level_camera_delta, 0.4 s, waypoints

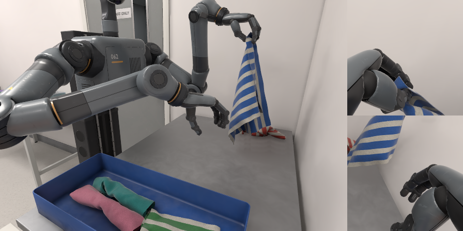R 104 216 534, 33 94 10, 90 -34 27, 49, tips 16 14 124, 27 79 124, 6 80 125, -16 80 121. L 282 -31 752, 41 89 -23, -78 46 43, 0, tips 18 -47 120, 24 -58 124, 6 -56 124, -13 -53 121. Base. Camera 1260, 0 32 95, 100 0 0

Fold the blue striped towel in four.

R497498503499499500499t500500500i499499500m500500500r500500500 L495497502500500500500t502488495i499513495m500504498r500499500 B399500504
